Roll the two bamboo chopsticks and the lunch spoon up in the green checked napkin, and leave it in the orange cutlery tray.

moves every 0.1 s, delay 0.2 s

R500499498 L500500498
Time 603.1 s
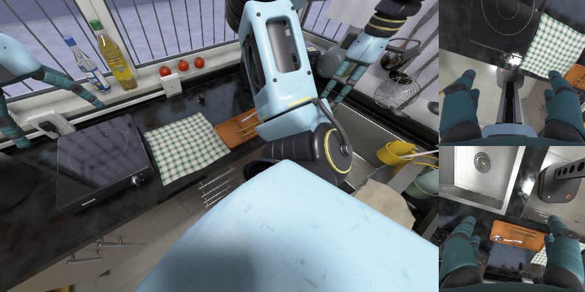C555 R592560352500600499436500423112t519434631i519566631m481566631r481434631e517508337 L424546305500600500564500577112t519566631i519434631m481434631r481566631e422505229 E450555

hold
R501498498500499499500
R501497498499499497500
R502496498498497495500e493507502
R502494498497496493500e491511504
R503493497496495491500e488515505
R503491497495493489500e486518505
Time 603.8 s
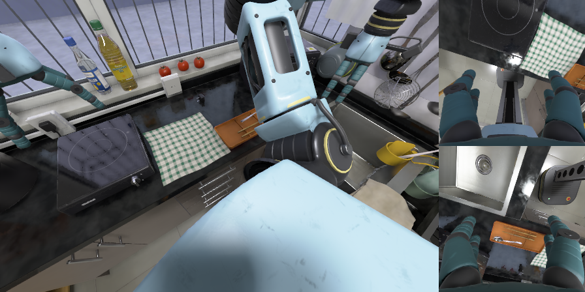C555 R592560352504600498438501421112t519434631i519566631m481566631r481434631e516510337 L424546305500600500564500577112t519566631i519434631m481434631r481566631e422505229 E450555

R504489497494492487500e484522505
R503487498492490485500e482526505
R502485498491489483500e480530505
R501484499489488482500e478534504
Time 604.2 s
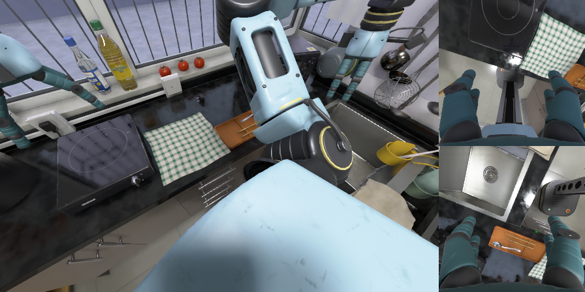C555 R594556351517598493445503417112t519434631i519566631m481566631r481434631e510517339 L424546305500600500564500577112t519566631i519434631m481434631r481566631e422505229 E450555

R500482500487487480500e479540504
R498481502485485479500e479544502
R495480503482484477500e479551500
R492480505480483476500e480555497
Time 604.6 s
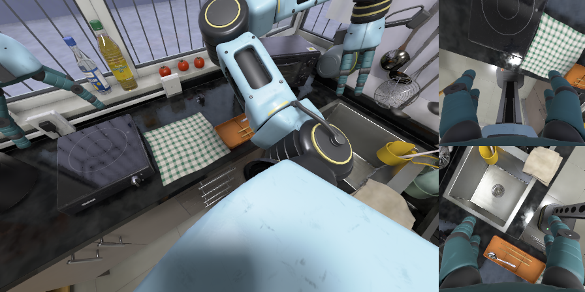C555 R595551351540590484459503409112t519434631i519566631m481566631r481434631e503529340 L425546305500600500564500577112t519566631i519434631m481434631r481566631e422505229 E450555

R488481507478482476500e483561494
R485482509475481475500e486563490
R481484511472481475500e489568485
R478487513469481474500e493570480
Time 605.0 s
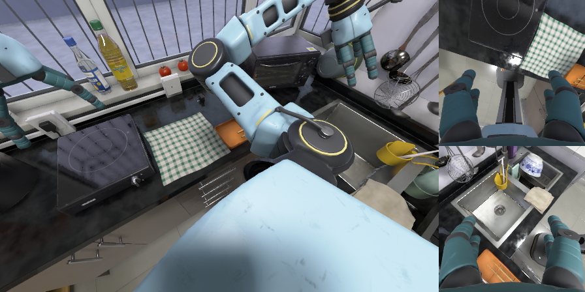C555 R592544353567571476477489403112t519434631i519566631m481566631r481434631e497549338 L425546305500600500564500577112t519566631i519434631m481434631r481566631e422505229 E450555

R474492515466481473500e499572475
R470497516463482473500e505574469
R467500513458486472500e513574464
R464498504449496468500e522571460
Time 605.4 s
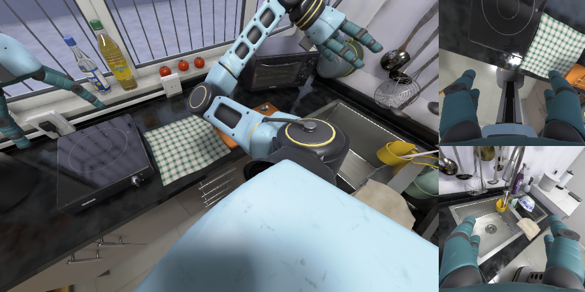C555 R585539358590536475491459409112t519434631i519566631m481566631r481434631e496573330 L425546305500600500564500577112t519566631i519434631m481434631r481566631e422505229 E450555

R458490492440513461500e531566459 L501499498
R447480486437530453500e537557462
R432478490440541446500e541548465
R414487501447547441500e544541466
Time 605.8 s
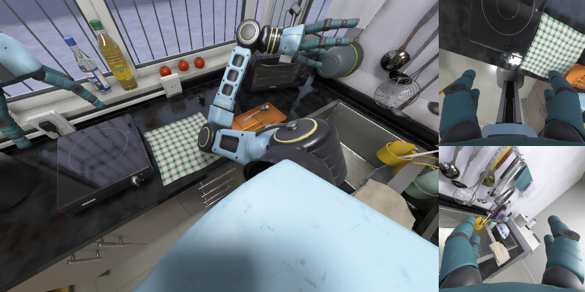C555 R572536359594481470468421449112t519434631i519566631m481566631r481434631e505596317 L425546305500600500564500577112t519566631i519434631m481434631r481566631e422505229 E450555

R399507514454549436500e547535466
R388534523462546430500e550530465
R382560528472534422500e554523468
R381575525481504415500e557515480
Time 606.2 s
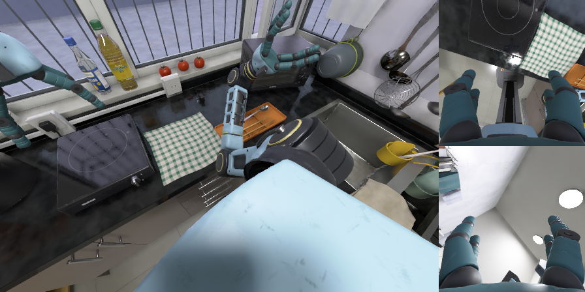C555 R542532360536412468414456526112t519434631i519566631m481566631r481434631e519608305 L425546305500600500564500577112t519566631i519434631m481434631r481566631e422505229 E450555

R392571516480472417500e555506497
R408559507472452427500e549499511
R424550501463448435500e543494519
R436550497456453439500e538490522
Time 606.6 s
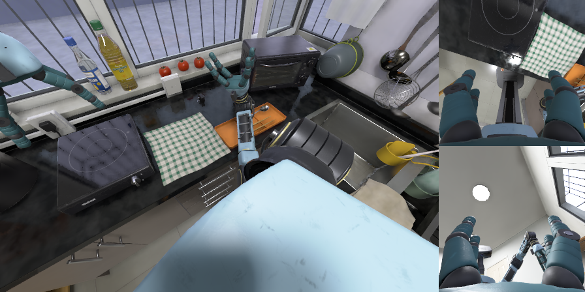C555 R501554368448416487416548526112t519434631i519566631m481566631r481434631e536612301 L425546305500600500564500577112t519566631i519434631m481434631r481566631e422505230 E450555

R446555495451461440500e536488522
R455559495449470440500e534485523
R462557495450478439500e532481529
R462543495456484440500e529472542
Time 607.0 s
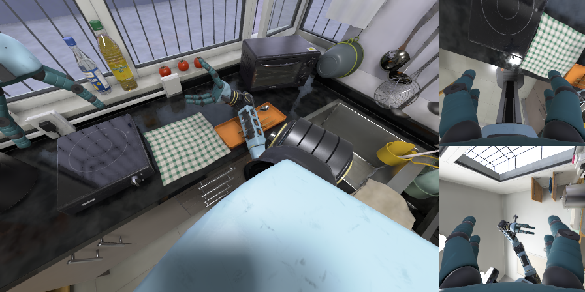C555 R478573367411460479472585455112t519434631i519566631m481566631r481434631e549609307 L425546305500600500564500577112t519566631i519434631m481434631r481566631e422505229 E450555

R460516496469489444500e524458558
R462493497483494450500e519444567
R471481501492499455500e517433565
R485483507497506458500e518426556
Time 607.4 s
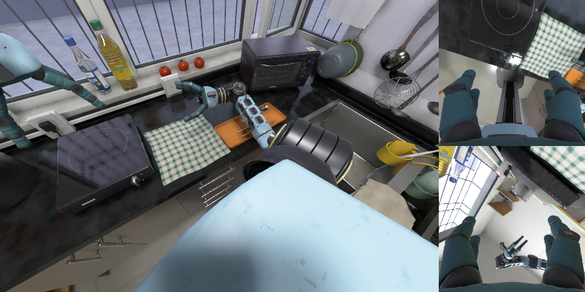C555 R464587365406511467534551421112t519434631i519566631m481566631r481434631e557597324 L425546305500600500564500577112t519566631i519434631m481434631r481566631e422505229 E450555

R499490511502510460500e517424545
R507499508508508464500e513431533
R512508501514501469500e506443523
R514514496517494473500e499457516
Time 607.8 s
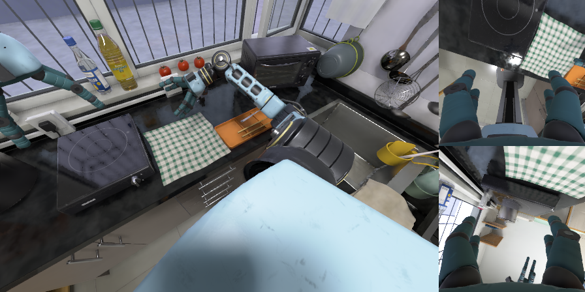C555 R459585367421554470550528418112t519434631i519566631m481566631r481434631e562573340 L425546305500600500564500577112t519566631i519434631m481434631r481566631e422505229 E450555

R518517495517490476500e498466511
R524518499516490477500e499470508
R529517503515491478500e501475505
R533516506513493479500e504479502
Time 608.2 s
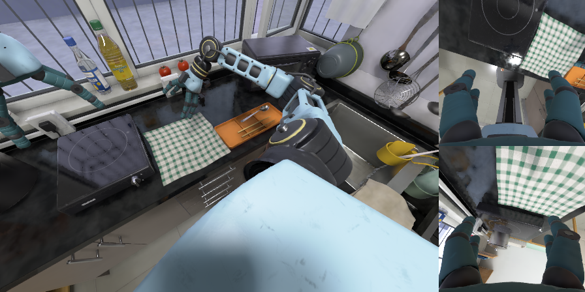C555 R465591367444580479563525427112t519434631i519566631m481566631r481434631e563560344 L425546305500600500564500577112t519566631i519434631m481434631r481566631e422505229 E450555

R536514508511495480500e505480501
R537513509510497482500e505483500
R537511510509498483500e507485499
R536510509507498484500e508488498
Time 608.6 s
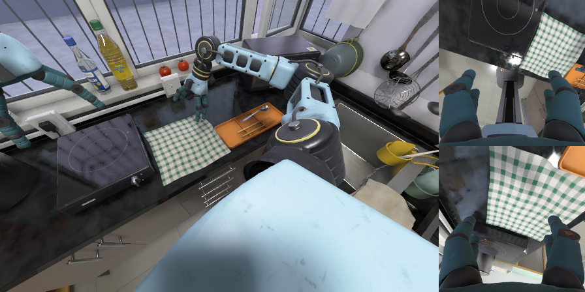C555 R476597370466593488574518435112t519434631i519566631m481566631r481434631e565552345 L425546305500600500564500577112t519566631i519434631m481434631r481566631e422505229 E450555

R535509508506499486500e507490498
R533508506505500487500e507493497
R530506505504500489500e507495498
R527505504503500490500e505497498
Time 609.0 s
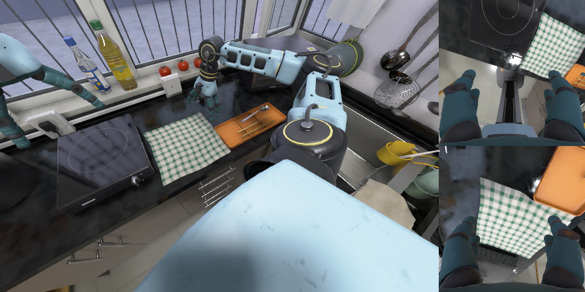C555 R489601373483599496578510438112t519434631i519566631m481566631r481434631e568548343 L425546305500600500564500577112t519566631i519434631m481434631r481566631e422505229 E450555

R524505503502500491500e505497499
R520504502501500493500e504498499
R517503501501500494500e503498499
R513502500501501496500e502499499
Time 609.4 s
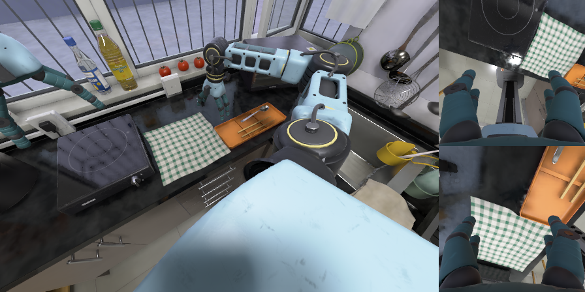C555 R498603375495600499578503438112t519434631i519566631m481566631r481434631e570547342 L425546305500600500564500577112t519566631i519434631m481434631r481566631e422505229 E450555

R509501500501501497500e501500499
R506501500e500500500
Re499500501
hold
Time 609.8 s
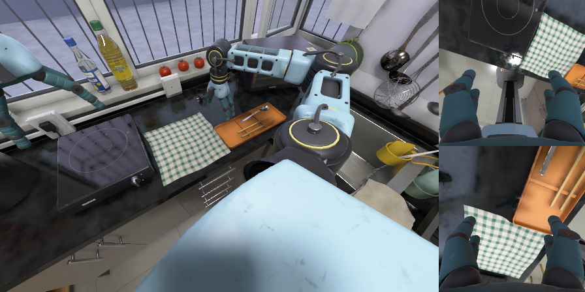C555 R502604376499600500578500438112t519434631i519566631m481566631r481434631e571547342 L425546305500600500564500577112t519566631i519434631m481434631r481566631e422505229 E450555

R500499498
hold
hold
hold
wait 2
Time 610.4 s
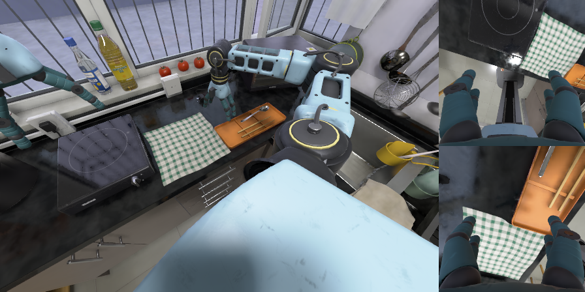C555 R503604376500600500578500438112t519434631i519566631m481566631r481434631e572547342 L425546305500600500564500577112t519566631i519434631m481434631r481566631e422505229 E450555

R500498498
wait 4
B501495494
B502485480
B504472462
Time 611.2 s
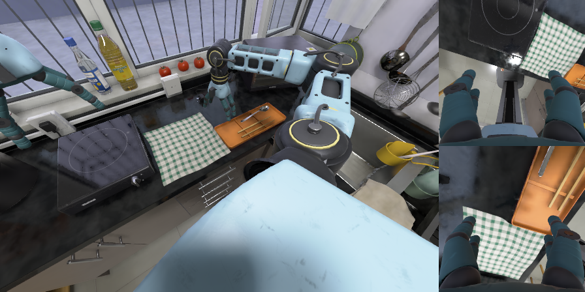C555 R503604376500600500578500438112t519434631i519566631m481566631r481434631e572547342 L425546305500600500564500577112t519566631i519434631m481434631r481566631e422505230 E450555

B505461447
B506453438
B506450434
B506452436
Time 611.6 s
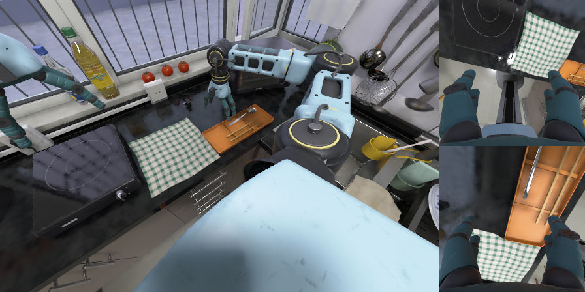C555 R503604376500600500578500438112t519434631i519566631m481566631r481434631e577547343 L425546305500600500564500577112t519566631i519434631m481434631r481566631e425505235 E450555

B505458443
B504467456
B503480472
R498498496
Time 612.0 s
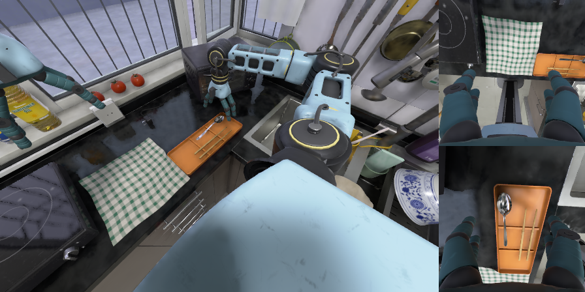C555 R503604375499600500578500437112t519434631i519566631m481566631r481434631e573547341 L425546304500600499564501577112t519566631i519434631m481434631r481566631e422504230 E450555

hold
hold
hold
hold
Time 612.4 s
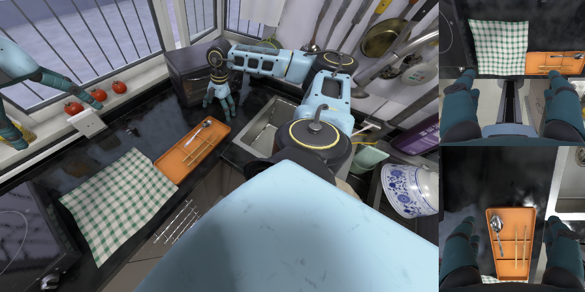C555 R502604375500600500578500438112t519434631i519566631m481566631r481434631e572547341 L424546304500600500564500577112t519566631i519434631m481434631r481566631e421505228 E450555

hold
hold
R499498497
hold
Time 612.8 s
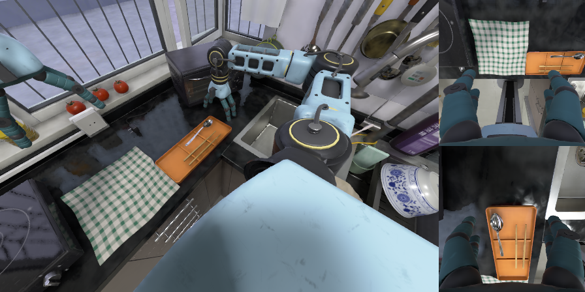C555 R503604376500600500578500437112t519434631i519566631m481566631r481434631e571547341 L425546305500600500564500577112t519566631i519434631m481434631r481566631e422505229 E450555

hold
hold
hold
E512498
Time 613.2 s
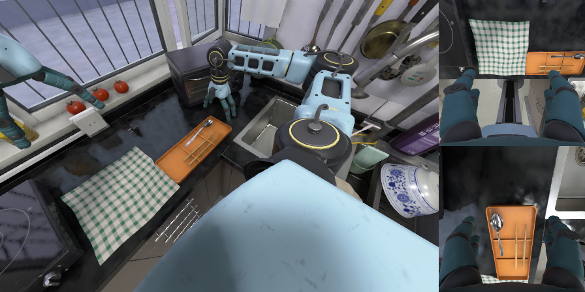C555 R503604376500600500578500438112t519434631i519566631m481566631r481434631e572547342 L425546305500600500564500577112t519566631i519434631m481434631r481566631e422505229 E450555

E539495
E572490
E600486
E612484
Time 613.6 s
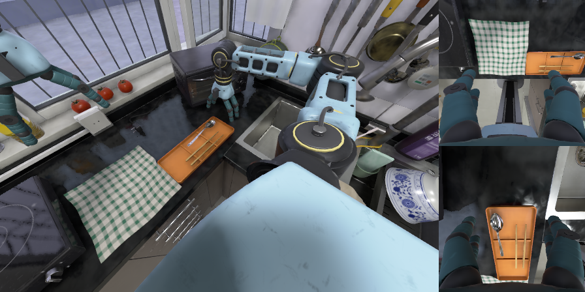C554 R515604375500600500573500431112t519434631i519566631m481566631r481434631e580547335 L431546311500600500570500571112t519566631i519434631m481434631r481566631e422505236 E455554

E604485
E576489
hold
hold
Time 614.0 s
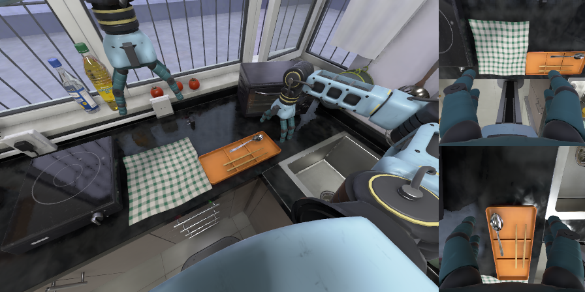C551 R574605355500600500536500407112t519434631i519566631m481566631r481434631e616548291 L471547333500600500594500534112t519566631i519434631m481434631r481566631e430506269 E480551

hold
hold
hold
hold
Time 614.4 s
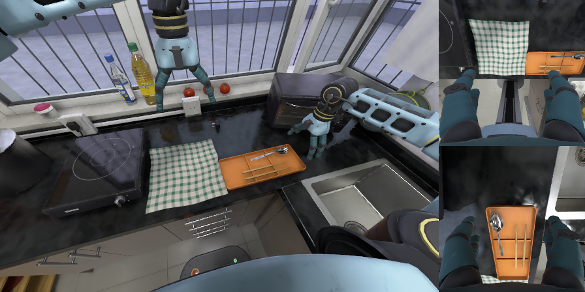C550 R586605347500600500526500403112t519434631i519566631m481566631r481434631e622548279 L481548336500600500597500525112t519566631i519434631m481434631r481566631e434506276 E486550

hold
R500501499t500512500i500488500m500488500r500512500
R501503498
R502505498t500511500i500489500m500489500r500511500
R504507498t500510499i500490499m500490499r500510499
R505509498t500511500i500489500m500489500r500511500
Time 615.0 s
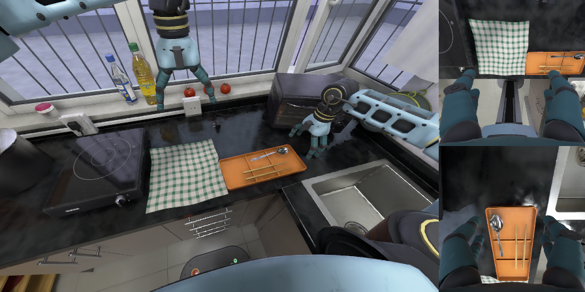C550 R587606347500600500526500403093t519446631i519555631m481555631r481445632e622548278 L481548336500600500597500525112t519566631i519434631m481434631r481566631e434506276 E486550

R505511498t500511500i500489500m500489500r500511500
R505512498t500512500i500488500m500488500r500511500
R504513498t500512500i500489500m500489500r500511500
R504513498t500512500i500489500m500489500r500511500
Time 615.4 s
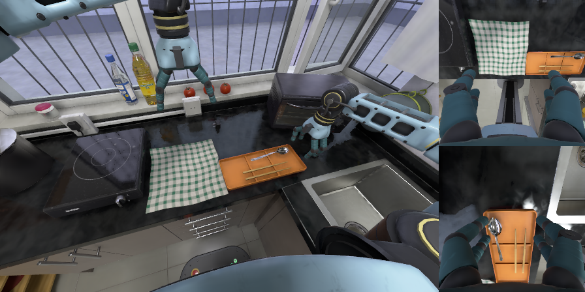C550 R589610346500600500526500403069t519458631i519544631m481544631r481456631e622549278 L481548336500600500597500525112t519566631i519434631m481434631r481566631e434506276 E486550

R504513498t500505500i500489500m500489500r500512500
R503513498t500505500i500495500m500495500r500505500
R503513498i500495500m500495500r500505500
R502513498t500504499i500496499m500496499r500504499
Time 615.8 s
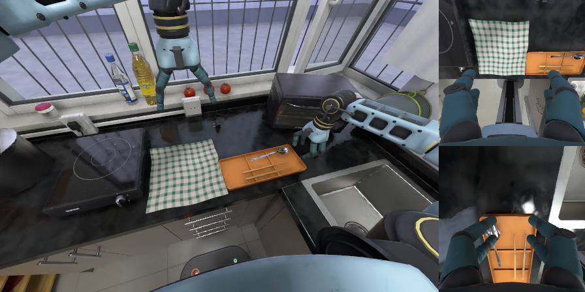C550 R590615346500600500526500403047t519468631i519532631m481532631r481468631e622549277 L481548336500600500597500524112t519566631i519434631m481434631r481566631e434506276 E486550

R502513498t500509498i500487497m500487497r500513497
R502513498500499499500t500501500i500499500m500499500r500501500
R501513499
R501513499t500496501
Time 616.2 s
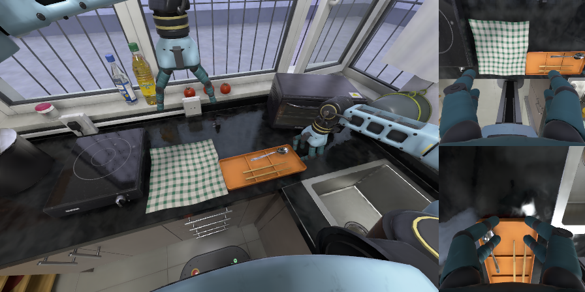C550 R591620346500600500526500404033t519475630i519524630m481524630r481476630e622550277 L481548336500600500597500525112t519566631i519434631m481434631r481566631e434506276 E486550

R500513499
R500513499i500501500m500501500r500499500
R500511499
R500509499
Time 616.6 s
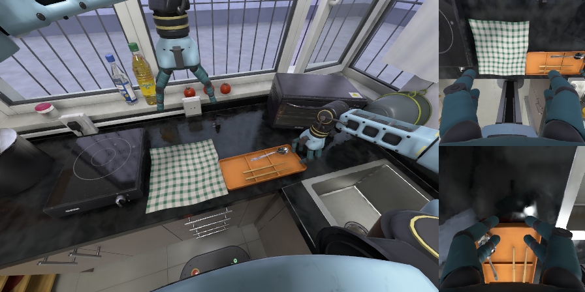C550 R592625346500600500527500404041t519472631i519529631m481529631r481471631e622550278 L481548336500600500597500525112t519566631i519434631m481434631r481566631e434506276 E486550

R500506499
hold
R499501499
hold
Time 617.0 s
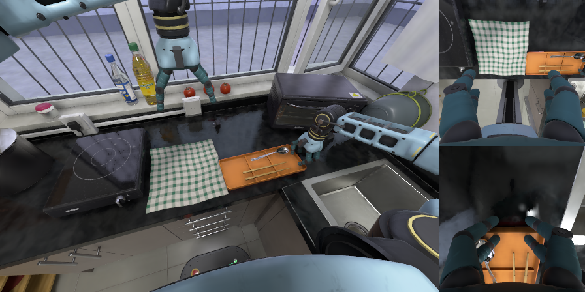C550 R592627346500600500527500404041t519471631i519529631m481529631r481471631e621551279 L481548336500600500597500525112t519566631i519434631m481434631r481566631e434506276 E486550

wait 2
R502499499
R506499500
R511499502
R514499503
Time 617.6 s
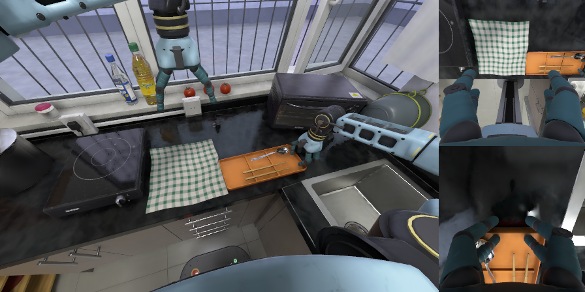C550 R592628346500600500527500404041t519471631i519529631m481529631r481471631e622551279 L481548336500600500597500525112t519566631i519434631m481434631r481566631e434506276 E486550

R516499503
R516499503
R514499503
R510499502
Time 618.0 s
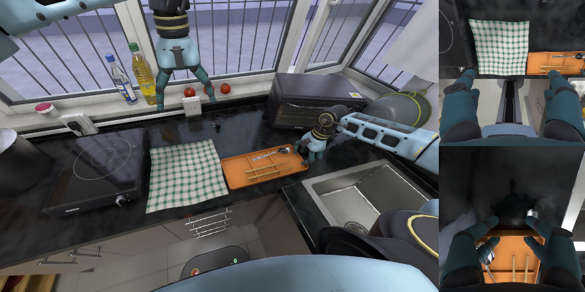C550 R597628347500600500527500404041t519471631i519529631m481529631r481471631e622551278 L481548336500600500597500525112t519566631i519434631m481434631r481566631e434506276 E486550

R506499501
hold
hold
hold
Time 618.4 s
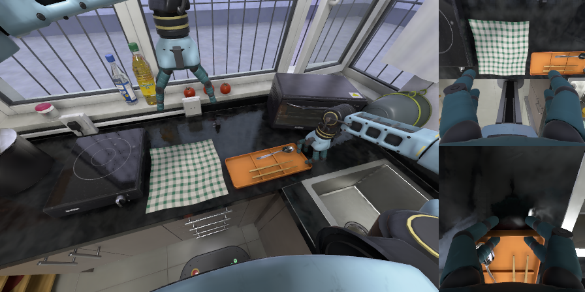C550 R600628348500600500527500404041t519471631i519529631m481529631r481471631e622551278 L481548336500600500597500524112t519566631i519434631m481434631r481566631e434506276 E486550

R498496498
R494491497t500501500i500498500m500498500r500502500
R485480493i500499500m500499500r500501500
R474471489
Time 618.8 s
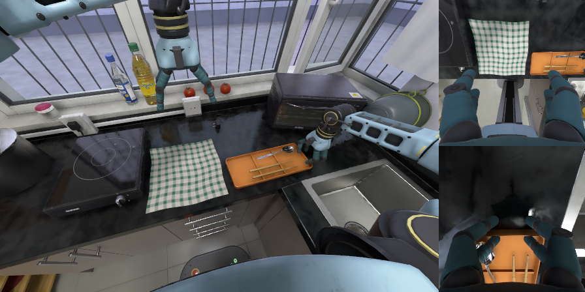C550 R600627348500600500527500404041t519472631i519529631m481529631r481471631e622550278 L481548336500600500597500525112t519566631i519434631m481434631r481566631e434506276 E486550

R462470484
R454477480
R449485478
R447492477
